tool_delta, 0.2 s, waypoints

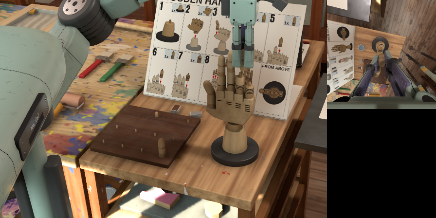R 142 536 1063, 0 100 0, -23 0 -97, 15. Base. Camera 799, -3 53 85, 100 6 0

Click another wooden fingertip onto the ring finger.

R491495503500500501485 B500500500
